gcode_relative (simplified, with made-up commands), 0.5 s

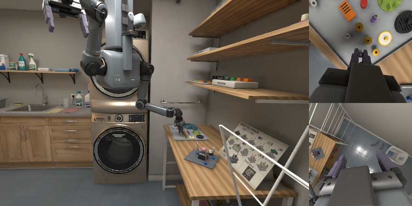R 507 -500 1645, 43 0 -90, 0 -100 0, 94. L 230 541 951, -2 32 -95, 100 5 0, 15. Base. Camera 1111 -683 1515, -71 68 -19, 69 72 3

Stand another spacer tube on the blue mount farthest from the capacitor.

T2 G91 G1 X113.0 Y-73.9 Z38.1 A-2.9 B0.4 C-19.3 S0.0
